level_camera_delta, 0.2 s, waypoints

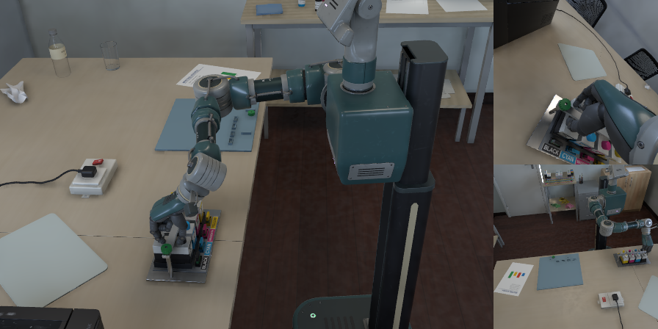R -231 909 1000, 0 100 0, -99 0 10, 15, tips 15 24 124, 15 66 124, 6 43 74, -10 40 66, -21 39 60. Base. Camera 1768, -3 57 82, 100 5 0

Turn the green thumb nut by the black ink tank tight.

R498500501500500500501t500500500i500502500m500499500r500500500l500501500 B500500500
